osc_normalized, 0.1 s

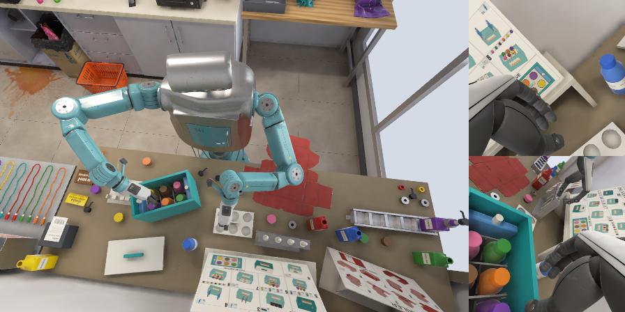R 460 -220 279, 14 -3 -99, 27 96 1, 44, tips 15 17 124, 21 76 125, 4 77 125. L 499 119 262, 0 0 -100, -100 1 0, 18, tips 15 -31 124, 21 -63 125, 4 -63 125. Base. Camera 597 178 1205, -38 -5 -93, -11 99 -1

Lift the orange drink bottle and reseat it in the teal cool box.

[-0.015, 0.046, -0.012, 0.000, 0.030, 0.104, 0.08, 0.000, 0.000, 0.000, 0.000, 0.000, 0.000, 0.000, 0.000, 0.000, 0.000, 0.000, 0.000, 0.000, 0.000, 0.000, 0.62, 0.000, 0.000, 0.000, 0.000, 0.000, 0.000, 0.000, 0.000, 0.000, 0.000, 0.000, 0.000]
